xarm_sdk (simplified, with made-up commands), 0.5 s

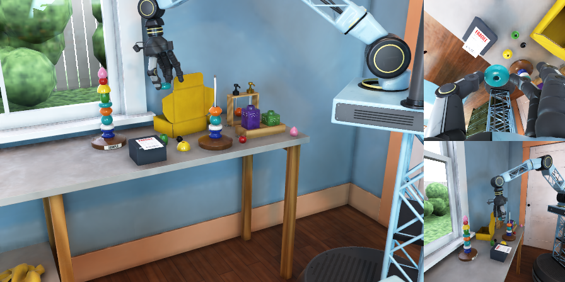R 835 181 296, -13 2 -99, 7 -100 -3, 51, tips 0 -33 176, 30 95 176, 0 42 178, -30 95 176. Camera -100 1554 666, 44 -83 -35, -89 -46 -1
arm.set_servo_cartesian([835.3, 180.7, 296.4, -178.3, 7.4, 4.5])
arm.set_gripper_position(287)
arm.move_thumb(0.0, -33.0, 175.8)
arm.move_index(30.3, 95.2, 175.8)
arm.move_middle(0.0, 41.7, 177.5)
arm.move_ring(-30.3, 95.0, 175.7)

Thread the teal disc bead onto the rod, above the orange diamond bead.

arm.set_servo_cartesian([743.5, 105.2, 356.1, -178.6, 8.1, -4.7])
arm.set_gripper_position(206)
arm.move_thumb(0.0, -15.0, 170.7)
arm.move_index(30.3, 94.9, 176.0)
arm.move_middle(0.0, 11.4, 170.5)
arm.move_ring(-30.3, 94.9, 175.8)
